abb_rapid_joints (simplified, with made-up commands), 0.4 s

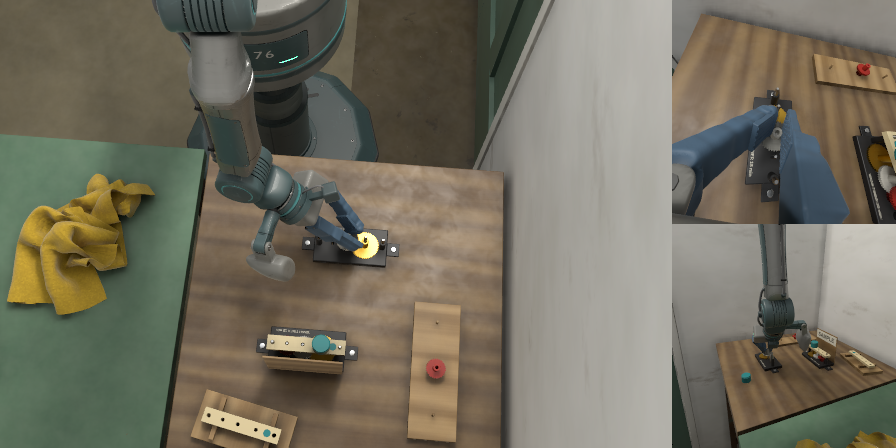R joints 10 54 121 104 45 5, 533 85 62, 34 63 -70, 89 -46 1, 10. Torso joints 275. Base. Camera 925 -16 1315, -32 6 -94, 18 98 0
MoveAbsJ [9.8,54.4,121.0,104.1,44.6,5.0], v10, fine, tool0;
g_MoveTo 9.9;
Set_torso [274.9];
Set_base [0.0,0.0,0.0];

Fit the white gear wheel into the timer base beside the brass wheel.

MoveAbsJ [9.9,56.0,120.2,104.9,44.8,4.0], v30, fine, tool0;
g_MoveTo 6.6;
Set_base [0.2,-0.2,0.0];
